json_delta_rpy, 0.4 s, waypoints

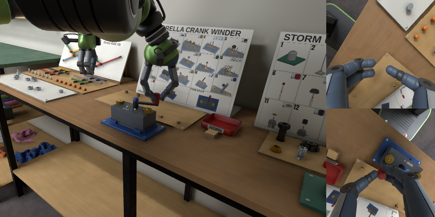R 438 -65 105, -1 6 -100, -60 79 5, 8, tips 0 -14 145, 12 11 146, -12 13 147. L 457 246 110, 0 1 -100, 83 55 1, 20, tips 0 19 130, 12 -18 130, -12 -18 130. Base. Camera -50 -405 302, 78 51 -37, 56 -82 5

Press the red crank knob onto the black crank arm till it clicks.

{"right": {"position": {"x": 21.9, "y": 22.2, "z": -1.4}, "rotation": {"roll": -0.5, "pitch": -1.0, "yaw": 0.0}, "grip": 0.00, "thumb": {"thumb_x": 0.0, "thumb_y": 3.9, "thumb_z": -1.0}, "index": {"index_x": 0.0, "index_y": -3.4, "index_z": -0.9}, "middle": {"middle_x": 0.0, "middle_y": -6.5, "middle_z": -2.9}}, "left": {"position": {"x": 0.9, "y": 1.0, "z": -0.3}, "rotation": {"roll": -0.1, "pitch": 0.0, "yaw": 0.0}, "thumb": {"thumb_x": 0.0, "thumb_y": 0.1, "thumb_z": -0.1}, "index": {"index_x": 0.0, "index_y": 0.6, "index_z": 0.9}, "middle": {"middle_x": 0.0, "middle_y": 0.9, "middle_z": 0.2}}, "base": {"forward": 0.4, "left": 0.0, "turn_left": 0.0}}
